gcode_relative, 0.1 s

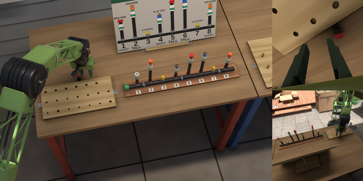R 1001 -7 54, 4 -5 -100, -18 98 -5, 37. Base. Camera 92 -615 1736, 47 18 -87, 33 -94 -1

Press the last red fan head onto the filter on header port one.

G91 G1 X-0.7 Y12.6 Z-3.3 A0.0 B4.0 C0.9 S36.8
